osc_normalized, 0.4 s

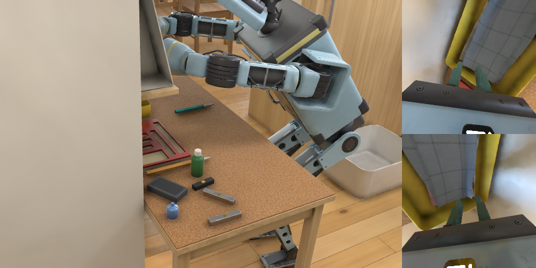R 754 -198 78, 57 -2 -82, 76 41 51, 30. L 706 5 79, 56 -2 -83, -76 -40 -51, 30. Base. Camera 845 1503 796, -25 -83 -50, -96 26 4

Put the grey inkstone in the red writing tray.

[-0.249, -0.021, 0.133, 0.061, 0.082, 0.043, 0.46, -0.251, -0.006, 0.133, -0.034, 0.055, -0.016, 0.45, 0.000, 0.000, 0.000]
